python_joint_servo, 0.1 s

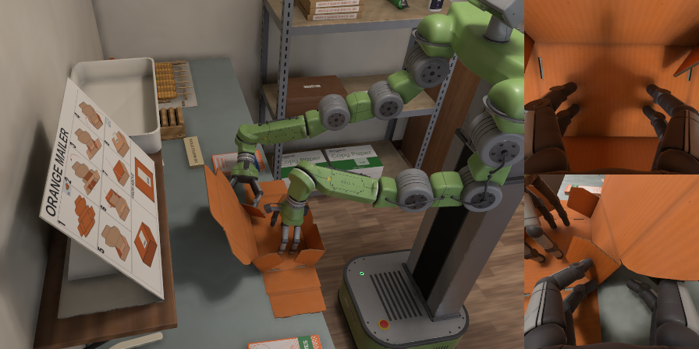R joints 8 39 23 15 90 -94 13, 690 -61 823, 21 84 -50, 98 -18 11, 48, tips 18 -33 146, 18 30 146, -18 31 145, -18 -30 145. L joints -16 -3 71 32 32 -108 139, 584 69 801, 21 -1 -98, -1 -100 0, 100, tips 18 58 147, 18 -58 147, -18 -58 146, -18 58 147. Torso joints 639. Base. Camera 856 989 1889, -16 -74 -66, -98 19 3
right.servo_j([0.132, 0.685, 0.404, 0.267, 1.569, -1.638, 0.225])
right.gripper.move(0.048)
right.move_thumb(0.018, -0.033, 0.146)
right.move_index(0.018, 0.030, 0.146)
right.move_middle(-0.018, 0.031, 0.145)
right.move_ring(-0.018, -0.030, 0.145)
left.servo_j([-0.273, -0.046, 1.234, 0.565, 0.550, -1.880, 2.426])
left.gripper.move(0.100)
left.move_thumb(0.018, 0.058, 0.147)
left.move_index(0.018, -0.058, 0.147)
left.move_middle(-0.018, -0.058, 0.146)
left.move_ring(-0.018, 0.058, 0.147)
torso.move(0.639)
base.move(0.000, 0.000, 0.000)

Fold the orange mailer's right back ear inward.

right.servo_j([0.126, 0.694, 0.393, 0.268, 1.562, -1.629, 0.217])
right.gripper.move(0.057)
right.move_thumb(0.018, -0.039, 0.147)
right.move_index(0.018, 0.039, 0.147)
right.move_middle(-0.018, 0.038, 0.147)
right.move_ring(-0.018, -0.038, 0.147)
left.servo_j([-0.275, -0.048, 1.216, 0.569, 0.532, -1.854, 2.418])
left.move_middle(-0.018, -0.056, 0.147)
left.move_ring(-0.018, 0.060, 0.147)
